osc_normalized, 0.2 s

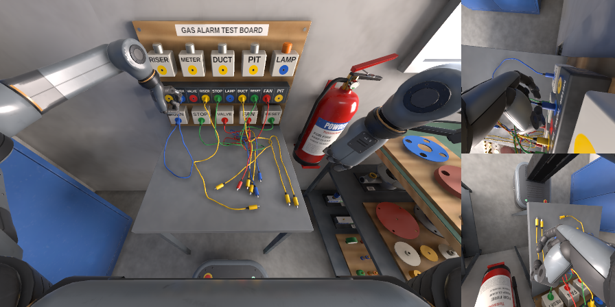R 407 -307 955, 63 -29 -72, -44 63 -64, 6, tips 17 30 108, 25 63 109, 6 44 75, -13 40 67. L 671 198 942, 57 -62 -54, 43 -33 84, 6, tips 17 -31 107, 25 -62 109, 6 -44 72, -13 -40 66. Base. Head 0 50. Camera 127 0 1280, 65 0 -76, 0 -100 0

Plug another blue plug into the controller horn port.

[0.000, 0.000, 0.000, 0.000, 0.000, 0.000, 0.87, 0.000, 0.000, 0.000, 0.000, 0.000, 0.000, 0.000, 0.000, 0.000, 0.000, 0.000, 0.000, 0.000, 0.000, 0.000, 0.000, 0.000, 0.000, 0.85, 0.000, -0.005, 0.000, 0.000, 0.007, 0.000, 0.000, 0.000, 0.000, 0.000, 0.000, 0.000, 0.000, 0.000, 0.000, 0.000, 0.000]
